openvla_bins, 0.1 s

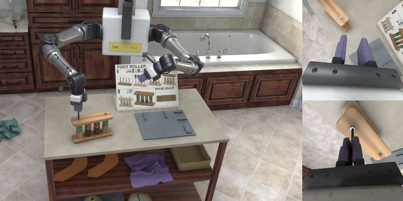R -393 42 1837, -8 83 55, 14 -54 83, 5. L -47 -121 1840, -77 42 49, 39 -30 87, 26. Base. Camera 1281, 9 -84 -54

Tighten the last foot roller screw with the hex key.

128 126 127 128 122 124 0 128 128 128 128 128 128 70 128 128 128
